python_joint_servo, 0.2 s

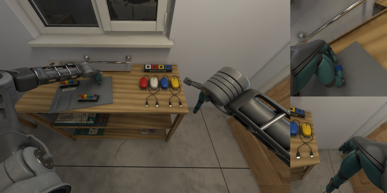R joints 97 16 -85 91 -119 87 -106, 578 39 236, 0 0 -100, 100 0 0, 96, tips 15 -12 123, 21 106 124, 4 106 125, -13 107 122. L joints -3 97 -25 84 63 -38 64, 455 723 12, 1 -1 -100, -66 -75 0, 16, tips 17 -25 107, 17 -68 107, 6 -44 74, -10 -40 66. Torso joints 389. Camera 216 49 626, 46 40 -80, 66 -76 0
right.servo_j([1.690, 0.271, -1.475, 1.580, -2.077, 1.523, -1.846])
right.gripper.move(0.096)
right.move_thumb(0.015, -0.012, 0.123)
right.move_index(0.021, 0.106, 0.124)
right.move_middle(0.004, 0.106, 0.125)
right.move_ring(-0.013, 0.107, 0.122)
left.servo_j([-0.057, 1.685, -0.442, 1.469, 1.100, -0.667, 1.123])
left.gripper.move(0.016)
left.move_thumb(0.017, -0.025, 0.107)
left.move_index(0.017, -0.068, 0.107)
left.move_middle(0.006, -0.044, 0.074)
left.move_ring(-0.010, -0.040, 0.066)
torso.move(0.389)

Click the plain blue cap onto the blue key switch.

left.servo_j([-0.059, 1.658, -0.434, 1.459, 1.074, -0.672, 1.125])
left.move_middle(0.006, -0.043, 0.073)
